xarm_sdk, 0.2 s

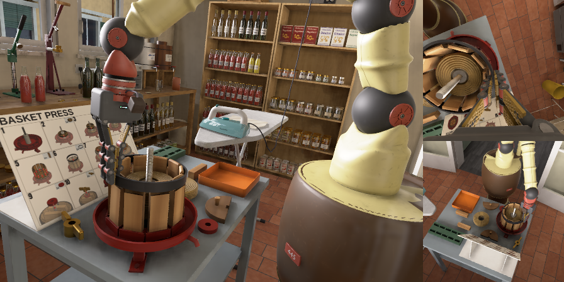R 632 -123 197, 6 3 -100, 90 42 7, 4. Base. Camera 644 467 460, -36 -89 -29, -93 34 11
arm.set_servo_cartesian([631.8, -123.4, 196.9, 175.9, 0.0, 115.2])
arm.set_gripper_position(26)
base.move(0.0, 0.0, 0.0)

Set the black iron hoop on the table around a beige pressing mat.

arm.set_servo_cartesian([626.0, -125.9, 215.4, 171.4, -0.1, 115.2])
arm.set_gripper_position(2)
base.move(-0.1, -0.1, 0.0)
